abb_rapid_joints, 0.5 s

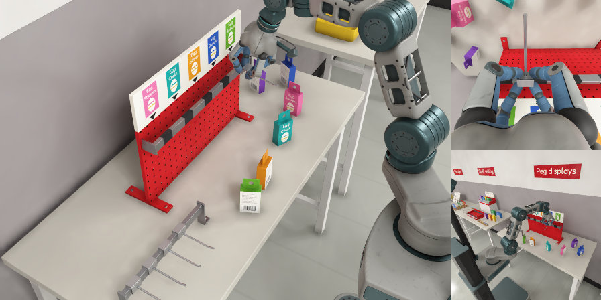R joints 52 -38 22 79 -9 59 -50, 659 -228 272, 34 -1 -94, 69 69 24, 26, tips 0 -22 155, 22 0 156, 0 22 156, -22 0 156. Torso joints 580. Base. Camera 95 866 1073, 37 -64 -67, -87 -50 0
MoveAbsJ [52.5,-37.9,22.4,79.3,-8.7,58.7,-49.6], vmax, fine, tool0;
g_MoveTo 25.7;
Set_thumb [0.0,-22.2,155.5];
Set_index [22.2,0.0,156.1];
Set_middle [0.0,22.5,156.0];
Set_ring [-22.4,0.0,156.2];
Set_torso [580.2];
Set_base [0.0,0.0,0.0];

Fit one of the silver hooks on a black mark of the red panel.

MoveAbsJ [48.8,-26.1,35.0,60.3,-17.7,63.9,-48.7], vmax, fine, tool0;
g_MoveTo 10.7;
Set_thumb [0.0,-4.4,145.8];
Set_index [-7.1,0.0,138.8];
Set_middle [0.0,-6.7,138.0];
Set_ring [7.6,0.0,138.1];
